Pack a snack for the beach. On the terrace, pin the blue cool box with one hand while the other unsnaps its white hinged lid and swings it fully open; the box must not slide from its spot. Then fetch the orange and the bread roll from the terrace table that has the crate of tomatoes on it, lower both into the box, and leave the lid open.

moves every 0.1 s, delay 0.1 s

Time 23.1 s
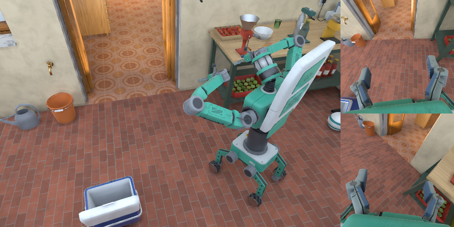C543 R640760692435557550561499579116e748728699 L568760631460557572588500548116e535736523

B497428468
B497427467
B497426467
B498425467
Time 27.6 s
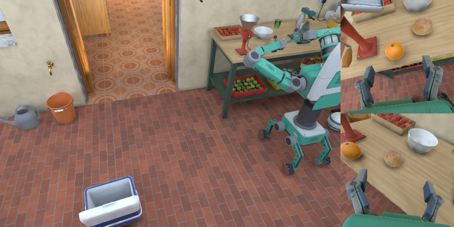C543 R766764781446556563576500565116e880725740 L715769752486563576598500519104e654741662

R476519524 L496506510
R479518524501499501500 L497505508500499500500
R484515520501499501500 L498503505500499500500
R489511514e487516509 L500502504
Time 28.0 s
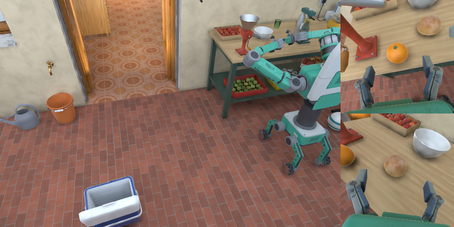C543 R755773792444555562574500567116e868731745 L712773757484564575598500521104e655742665

R495505507 L501500502500499500500
hold
hold
hold
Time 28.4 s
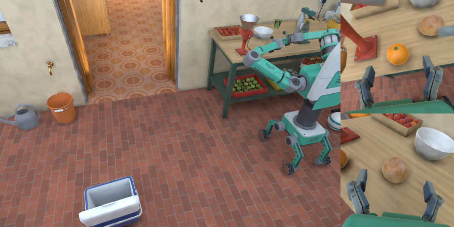C543 R751776796443554562573500568116e865735747 L712774759483564575597500523104e655742666

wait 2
R502498499 L503498499
R503498499
L503498499
hold
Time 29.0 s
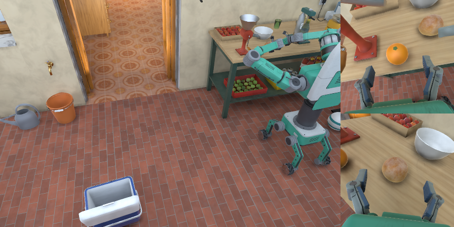C543 R752776796443554562573500568116e866735747 L712774759483564575597500523104e655741666

L501498499
hold
R498501502 L500501502
R492506508 L499506508
R486512515 L498513515
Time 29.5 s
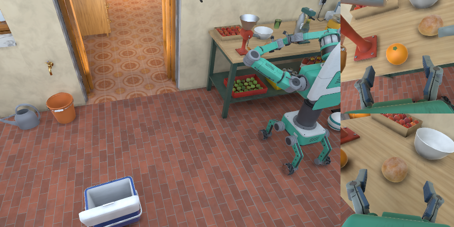C543 R751776796443554562573500568116e865735747 L712774759483564575597500523104e655742666

R482516520 L497517520e502513514
R481516520 L496517521
R484515518 L497515518
R488511514 L498511514
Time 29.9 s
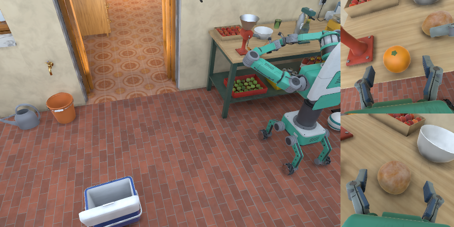C543 R744783804443555562573500568116e856741749 L711781767483564574597500523104e656746671

R491507510 L499507510
R495504506 L500504506
R499501502
R501499500 L501499500
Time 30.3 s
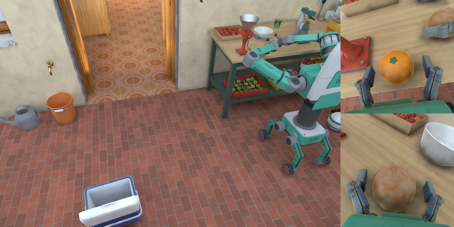C543 R739787809443555562573500568116e850746750 L709785772483564575597500523104e657748674

hold
R501498499500500500460 L501498500500500500460
R501498499500500500460 L501498500500500500460
R501498499500500500460 L501498499500500500460
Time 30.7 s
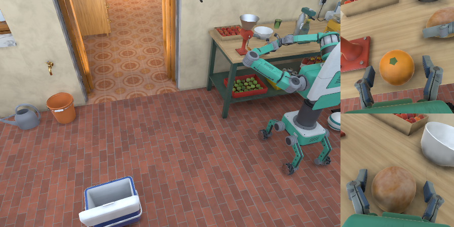C543 R739787809443554562573500568116e850746750 L709786772483564575597500523103e657748674

hold
R502498499500500500468 L501498499500500500469
hold
hold
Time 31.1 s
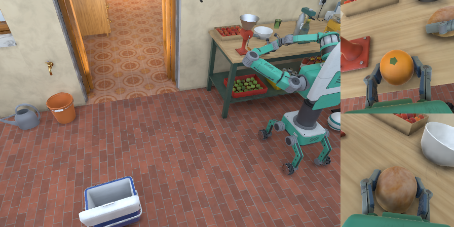C543 R739787809443555562573500568068e850746750 L709786772483564575597500523067e657748674

R501499499500500500497
hold
hold
hold
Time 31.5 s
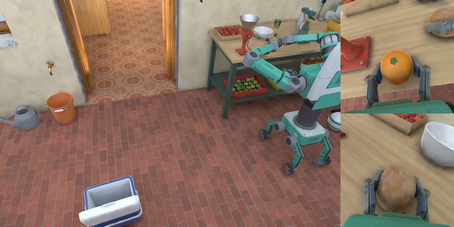C543 R739787809443555561573500568066e850746750 L709786772483564575597500523064e657748674

hold
L501498500500500501490
R502496499 L501497500
R503487497 L501493499500500500500
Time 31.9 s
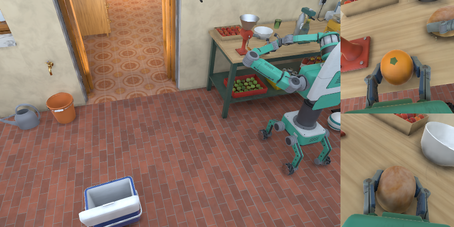C543 R739787809443555561573500568066e850746750 L709785772482564574597500523064e657747674

R507478493 L501488499
R513469485 L502483498
R519467479 L502479498
R523466475 L502475498
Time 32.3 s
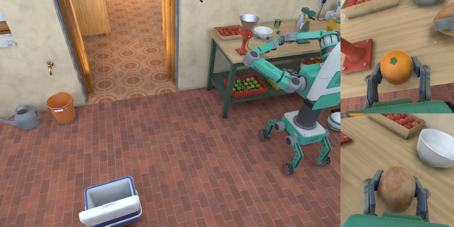C543 R742778805443555562573500568066e854741748 L709781772483565574597500523064e657746674

R526468471 L503474496501501500500
R528471468500501500500 L506476490501502500500
R530472467 L509480483501502501500
R532473466499501500500 L511483479502502501500
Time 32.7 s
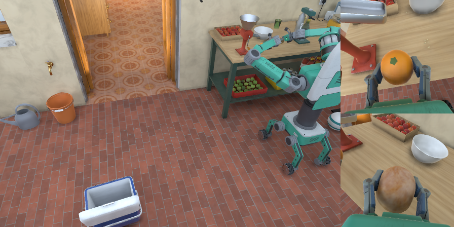C543 R755764791444554562574500567066e870728743 L712771768484563576598500521063e658741670

R534475467499502500500 L512487476501503500500
R537480468499503500500 L513489475501504500500
R542486470499504499500 L513490474502504500500
R546493475499505499500 L514490474502503500500e496500491
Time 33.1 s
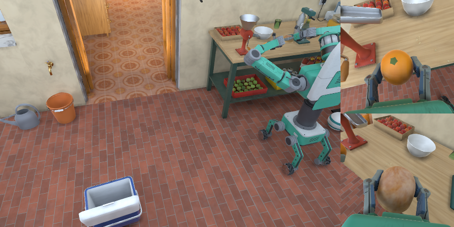C543 R769756779445554564576500565066e881723739 L716767759488562578599500516063e657740667

R548498478499506499500 L514491474501503500500
R550502480498507499500 L514491475501503501500
R550504481498507499500 L513490475502504501500
R550504481499507499500 L513491475501504500500
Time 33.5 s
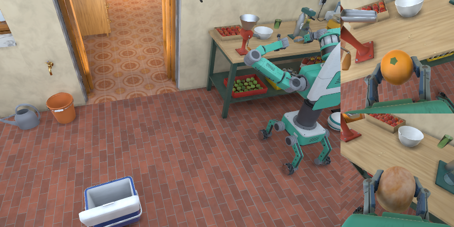C543 R790756770452555568581500558066e898721732 L722763748491559580599500511063e655738662

R549505481499507499500 L512492476501503500500
R549505482499507499500 L511492479501502500500
R546505484499507499500e534513485 L509493482501502500500
R537503487499506499500 L507494487501502500500
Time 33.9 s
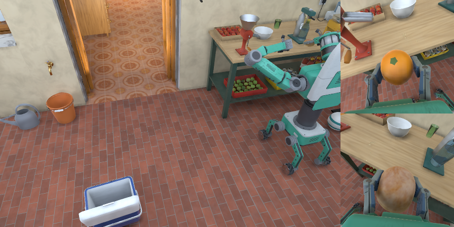C543 R810759763459556572587500550066e915724724 L727761739494558581600500507063e654736658

R525502490499504499500 L505496491
R512501494 L502497495500501500500
L501498498
hold
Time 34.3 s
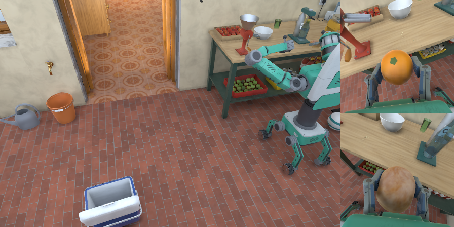C543 R819760760462557573589500546066e924728720 L728760736496557582600500505063e654736656

hold
hold
hold
hold
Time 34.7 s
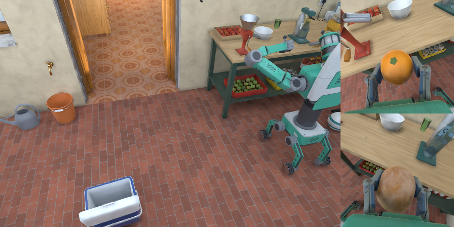C543 R819760760463557573589500546066e924728720 L728760736496558582600500505063e654736656

L499498498
R500498499
L500498499
hold
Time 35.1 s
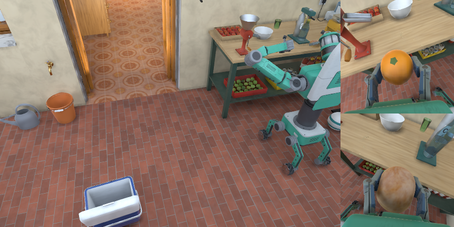C543 R819760760463557573589500546066e924727720 L728760736496558582600500505063e654736656

hold
hold
hold
B499502500
